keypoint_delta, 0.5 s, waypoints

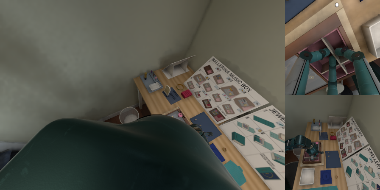R 300 705 64, 3 100 -9, -59 -5 -81, 12, tips 0 -16 152, 13 8 153, -10 6 150. Base. Camera 1527, 0 88 48, 100 0 0

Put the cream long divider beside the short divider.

R501465508503499506496499494t500500500i499500500m490506504
